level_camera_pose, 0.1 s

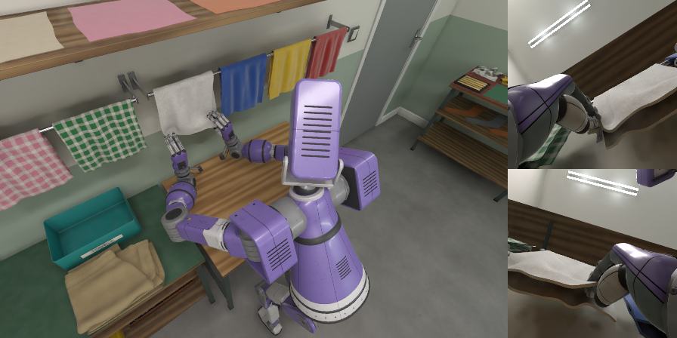R -180 676 886, -75 -56 37, 36 -80 -48, 0, tips 17 44 121, 20 58 125, 5 59 125, -12 53 122. L -318 687 769, -43 -61 67, -33 79 51, 0, tips 14 -42 124, 22 -49 125, 3 -47 125, -13 -47 122. Base. Camera 1052, 2 75 66, 100 -2 0
R455669472425444537536420452000t500500500i500500500m500500500r500500500 L421672442457439567467579551000t500500500i500500500m500500500r500500500 B500500500

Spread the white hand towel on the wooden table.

Rt503528485i500477490m500488495r500499500 Lt506463479i496524487m503511494
